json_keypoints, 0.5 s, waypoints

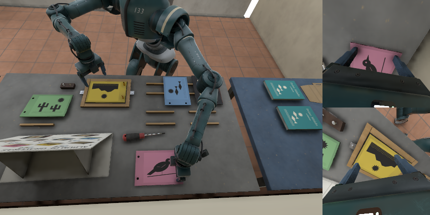R 422 26 953, 0 -1 -100, -100 0 0, 100. L 457 612 877, 0 0 -100, 73 68 0, 103. Base. Camera 637 606 1583, -43 -29 -85, -65 75 7
{"right": {"points": [421.2, 26.5, 1072.5, 481.5, 25.8, 952.7, 361.5, 25.5, 952.4]}, "left": {"points": [456.4, 611.9, 996.9, 501.6, 653.5, 876.9, 411.6, 570.0, 876.9]}, "base": [0.0, 0.0, 0.000]}

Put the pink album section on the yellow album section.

{"right": {"points": [421.7, 27.8, 1072.4, 482.0, 26.9, 952.6, 362.0, 26.6, 952.3]}, "left": {"points": [401.2, 640.2, 989.9, 440.5, 688.5, 870.3, 362.1, 593.8, 869.5]}, "base": [-0.1, 0.0, 0.000]}
